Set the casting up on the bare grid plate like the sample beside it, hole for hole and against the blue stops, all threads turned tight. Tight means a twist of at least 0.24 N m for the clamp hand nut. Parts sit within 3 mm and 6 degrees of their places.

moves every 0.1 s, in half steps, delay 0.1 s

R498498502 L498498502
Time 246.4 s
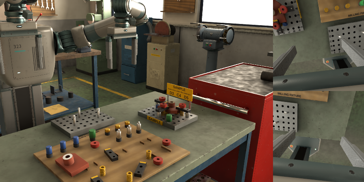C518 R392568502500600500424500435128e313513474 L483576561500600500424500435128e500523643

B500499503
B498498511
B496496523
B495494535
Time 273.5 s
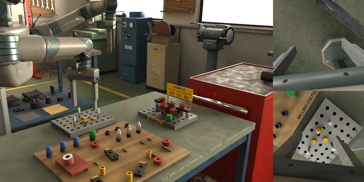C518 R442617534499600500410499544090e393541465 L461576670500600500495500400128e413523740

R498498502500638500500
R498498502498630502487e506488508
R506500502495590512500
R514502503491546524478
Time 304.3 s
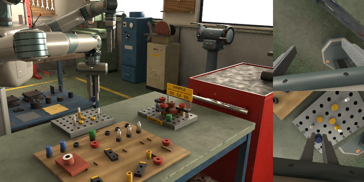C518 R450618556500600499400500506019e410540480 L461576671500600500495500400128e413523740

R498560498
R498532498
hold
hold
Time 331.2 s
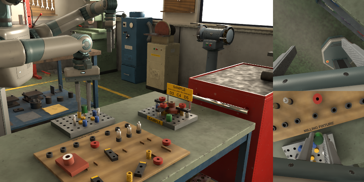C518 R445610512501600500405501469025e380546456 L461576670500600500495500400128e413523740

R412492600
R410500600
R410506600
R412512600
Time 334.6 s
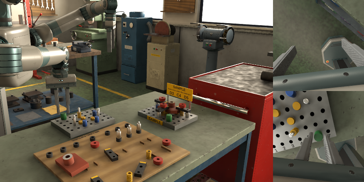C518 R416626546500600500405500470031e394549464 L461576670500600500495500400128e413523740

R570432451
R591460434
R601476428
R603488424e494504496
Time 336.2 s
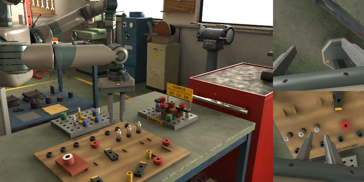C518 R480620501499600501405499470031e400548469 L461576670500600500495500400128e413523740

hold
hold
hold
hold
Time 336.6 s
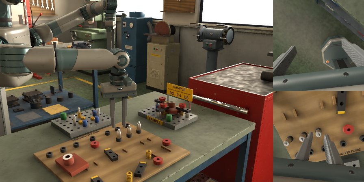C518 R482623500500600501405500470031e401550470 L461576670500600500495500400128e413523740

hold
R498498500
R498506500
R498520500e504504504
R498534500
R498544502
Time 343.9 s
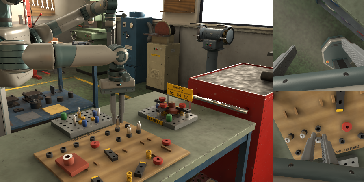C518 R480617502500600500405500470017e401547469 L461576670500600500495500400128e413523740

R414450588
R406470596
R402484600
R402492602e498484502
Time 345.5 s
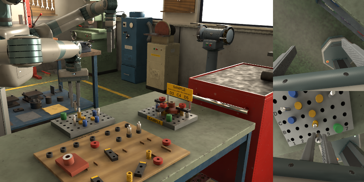C518 R427625557500600500405500470017e407544475 L461576670500600500495500400128e413523740

hold
hold
hold
hold
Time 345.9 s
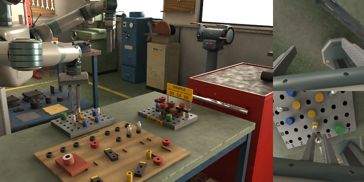C518 R427628557500600500405500470017e407547475 L461576670500600500495500400128e413523740

R498502500
R498506502
R498512502e506500508
R498516500e504504504
R498512500
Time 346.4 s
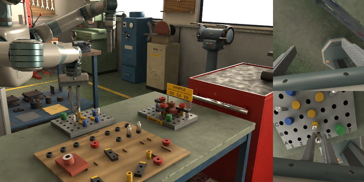C518 R427630557500600500405500470017e407548475 L461576670500600500495500400128e413523740

hold
hold
hold
R498504500
R498512500
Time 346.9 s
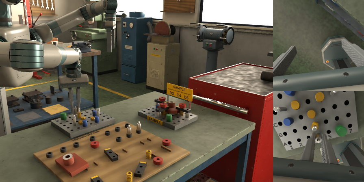C518 R427631557500600500405500470017e408548476 L461576670500600500495500400128e413523740

R498514500
R498512500500500500510
R498506500500500500506
hold
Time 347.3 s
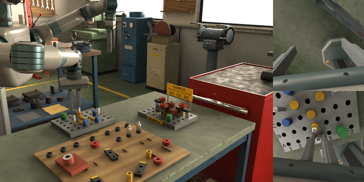C518 R427634557500600500405500470027e408549476 L461576670500600500495500400128e413523740

hold
R498496500
R498480500
R498458500
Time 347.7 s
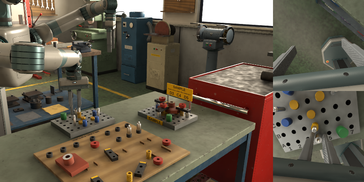C518 R427634557500600500405500470023e408550476 L461576670500600500495500400128e413523740

R504426496500502500500
R514408489500504500503
R541414468500508500500e473452485
R568434447500512500500e471470481
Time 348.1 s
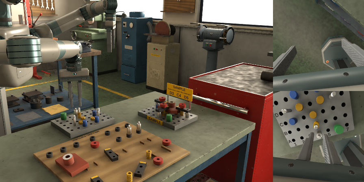C518 R429621556500600500404500471026e406544475 L461576670500600500495500400128e413523740

R591458430500514500500e473488479
R599476424500514500500
R601488422500514498500
R603494424498516498504
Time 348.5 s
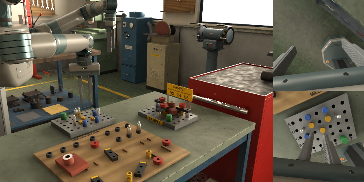C518 R444614544499600501402499479026e401541471 L461576670500600500495500400128e413523740

R603496424498516498500
R603498424498516498500e514504511
R603500422498516498500
R605502422498514498500
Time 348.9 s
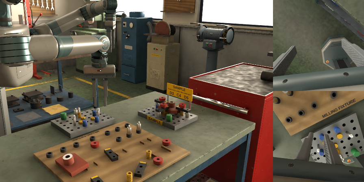C518 R462614531499600501401499488030e401543471 L461576670500600500495500400128e413523740

R605506422498514498500
R603510424498514498500
R599520426498516498500
R591528432498514496500
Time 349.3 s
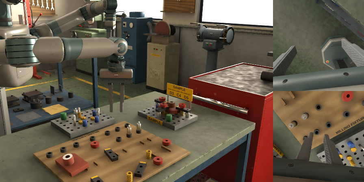C518 R480615517499600501400499497030e406544474 L461576670500600500495500400128e413523740

R566540451498512496500
R539542472
R514532489498504498500
hold
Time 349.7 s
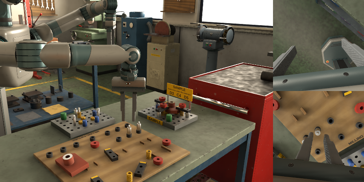C518 R491621509499600501400499504030e411548479 L461576670500600500495500400128e413523740

R498504500
hold
hold
hold
hold
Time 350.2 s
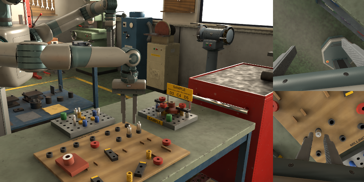C518 R492623509500600500400500504030e411549479 L461576670500600500495500400128e413523740

R498512500
R498526500
R498542500e506516506
R498544502
R498540502
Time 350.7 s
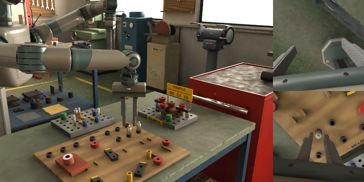C518 R492627509500600500400500504030e412551479 L461576670500600500495500400128e413523740

R498530502
R498516500
hold
hold
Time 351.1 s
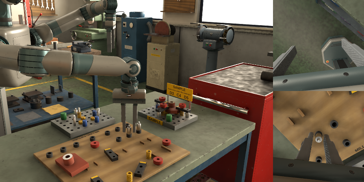C518 R492633509500600500400500504030e412553480 L461576670500600500495500400128e413523740

R496498500500500500479
hold
hold
hold
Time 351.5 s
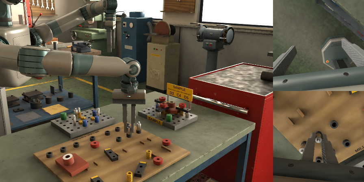C518 R492633509500600500400500504017e412553479 L461576670500600500495500400128e413523740

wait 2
R498482500
R498462500
R498430502
R490406504
R462398510
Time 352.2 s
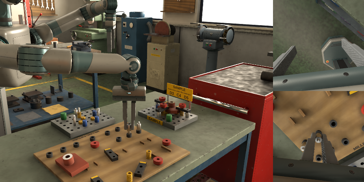C518 R492628509500600500400500504017e412551479 L461576670500600500495500400128e413523740

R431402515
R397426520
R377450523e432474445
R365472526e426482443
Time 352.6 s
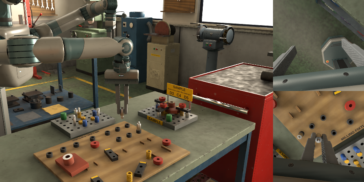C518 R482612511501600499400501504017e405543474 L461576670500600500495500400128e413523740

R363486530
R361494530
R361500530
R361504530
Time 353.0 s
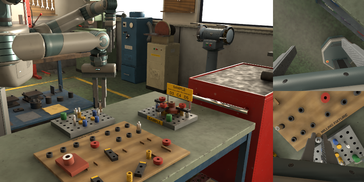C518 R459608516501600499400501504017e391541464 L461576670500600500495500400128e413523740

R361512530e438508465
R367526530
R379544527
R415572520
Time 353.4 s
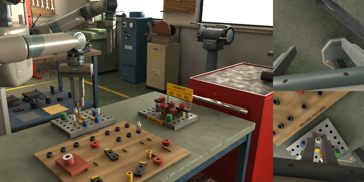C518 R436610521501600499400501504017e380543457 L461576670500600500495500400128e413523740

R454590510
R484584505
R496560502
R498530502
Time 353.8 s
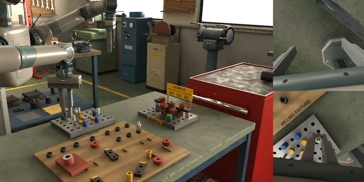C518 R426624523500600500400500504017e376549454 L461576670500600500495500400128e413523740

hold
hold
hold
hold
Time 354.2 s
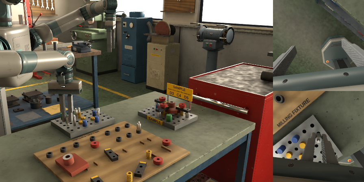C518 R425628523500600500400500504017e376551454 L461576670500600500495500400128e413523740

R498502500
R498506500
R498512500
R498516500
R498514502
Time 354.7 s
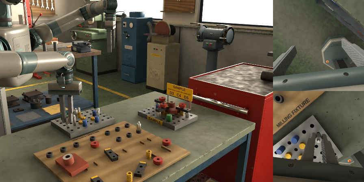C518 R425629523500600500400500504017e376552454 L461576670500600500495500400128e413523740

hold
hold
R498498500
hold
hold
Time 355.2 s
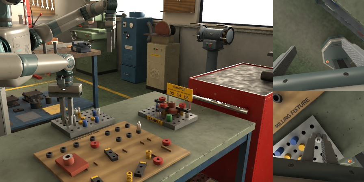C518 R426631523500600500400500504017e377553454 L461576670500600500495500400128e413523740

R498504500
R498510500e506498504
R498514500
R498510502500500500510
R498506502500500500506
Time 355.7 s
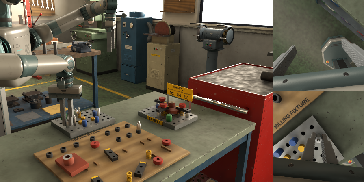C518 R426633523500600500400500504017e377553454 L461576670500600500495500400128e413523740

hold
hold
R498494500
R498478500
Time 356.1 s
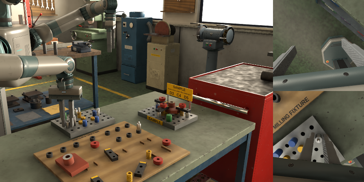C518 R426634523500600500400500504023e377553454 L461576670500600500495500400128e413523740

R500458500
R504428498
R514408489500498500503
R543414472500496500500
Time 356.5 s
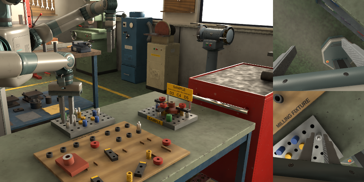C518 R426628523500600500400500504023e376551454 L461576670500600500495500400128e413523740

R570434453500494500504e510476508
R593460438500492500500e520484511
R603476432500492500500e529488515
R605488430498492498500e533492517
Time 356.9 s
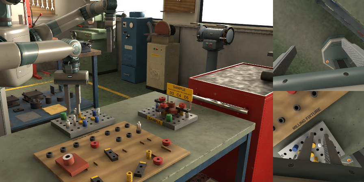C518 R436615516500600500400500501027e377547455 L461576670500600500495500400128e413523740

R605492430498492498503
R607494429498492498500
R607498427498492498500
R607500427498492498500
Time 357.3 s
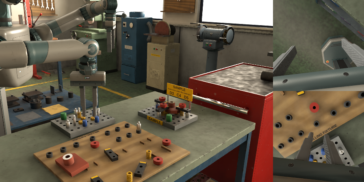C518 R455614504499600501400499496030e383546458 L461576670500600500495500400128e413523740

R607502427498492498500
R607500429498492498500e566496545
R607502429498494498500
R603504432498494496500
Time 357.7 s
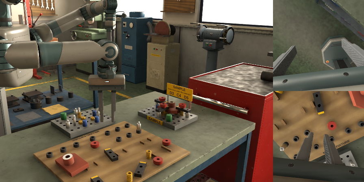C518 R474614491499600501400499491030e393546464 L461576670500600500495500400128e413523740

R597510436498494496500
R574518449498494498500
R549524466
R523520483
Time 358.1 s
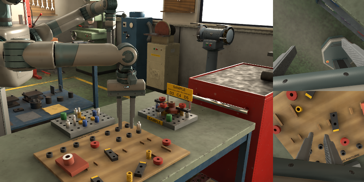C518 R491616480499600501401499488030e405547474 L461576670500600500495500400128e413523740

hold
hold
hold
hold
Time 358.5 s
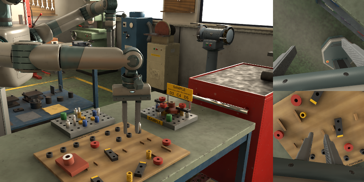C518 R494618478499600501401499487030e408549476 L461576670500600500495500400128e413523740

hold
hold
R498498502
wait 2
B503498501
B513493503
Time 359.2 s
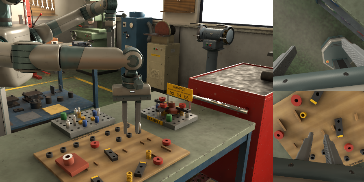C518 R494618478499600500401500487030e408549476 L461576670500600500495500400128e413523740

B525486506
B534481508
B535480508
R498502498500500500500 B528484506
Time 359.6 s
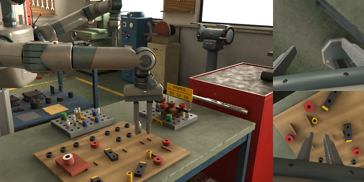C518 R507618475500600500401500485030e419549473 L470576667500600500497500400128e420523736

B514492503
hold
R486482509
hold
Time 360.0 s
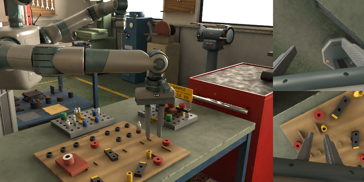C518 R513618472500600500401500484030e427548468 L475576664500600500498500400128e425523733

hold
hold
hold
hold
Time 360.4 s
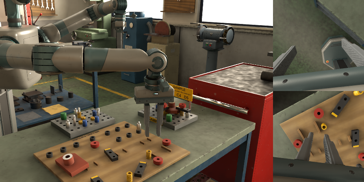C518 R514619473499600500401499484030e428549469 L475576664499600500498500400128e425523732

hold
hold
hold
hold
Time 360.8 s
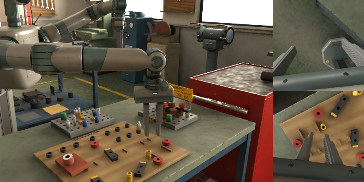C518 R513618473500600500401500484030e427549469 L474576664500600500498500400128e425523733

hold
R490504488
R481512477500502500500
R479538471500504500500
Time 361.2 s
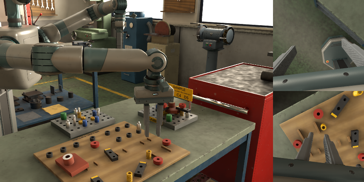C518 R513619472500600500401500484030e427549469 L475576664500600500498500400128e425523733

R481560477
R487572487
R494566494500502498500
R498550500
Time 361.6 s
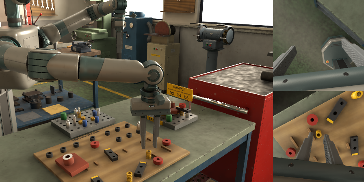C518 R510629468499600500401499486030e425553466 L475576664500600500498500400128e425523733

R498534502
R498516502
hold
hold
